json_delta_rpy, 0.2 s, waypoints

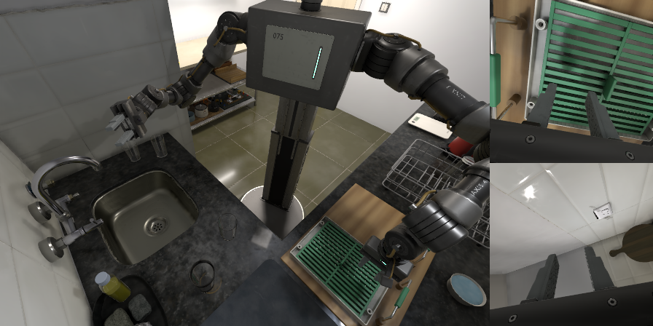R 618 -316 1256, 86 48 18, 4 28 -96, 36. L 484 444 943, 0 0 -100, -34 -94 0, 40. Base. Camera 876 198 1637, -63 -31 -72, -46 89 3

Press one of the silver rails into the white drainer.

{"right": {"position": {"x": 0.2, "y": 0.1, "z": -0.1}, "rotation": {"roll": -0.2, "pitch": -0.6, "yaw": 0.6}}, "left": {"position": {"x": 17.5, "y": 54.7, "z": 18.8}, "rotation": {"roll": -0.4, "pitch": -0.3, "yaw": -0.1}}, "base": {"forward": 0.3, "left": 0.0, "turn_left": 0.0}}
